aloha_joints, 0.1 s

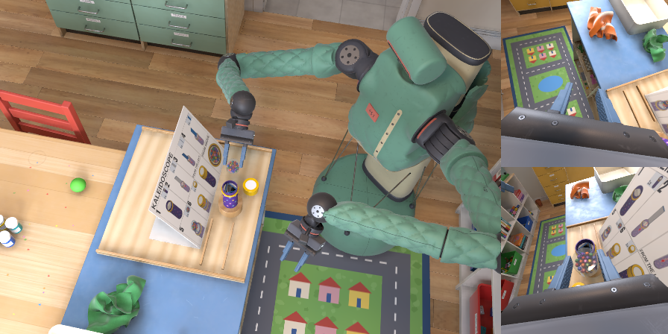R joints 51 49 -33 129 -115 73 20, 704 -169 226, 61 56 -56, 68 -74 0, 46. L joints 131 47 -122 119 -108 73 -96, 776 235 266, 62 19 -76, 22 -97 -6, 44. Torso joints 480. Base. Camera 1204 564 1744, -31 -39 -87, -80 60 2
[2.291, 0.822, -2.135, 2.068, -1.879, 1.271, -1.680, 0.40, 0.892, 0.862, -0.568, 2.259, -2.000, 1.265, 0.350, 0.42, 0.480, 0.000, 0.000, 0.000]

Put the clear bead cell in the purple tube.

[2.290, 0.822, -2.135, 2.068, -1.879, 1.270, -1.680, 0.40, 0.899, 0.846, -0.579, 2.248, -2.013, 1.268, 0.349, 0.37, 0.480, 0.000, 0.000, 0.000]
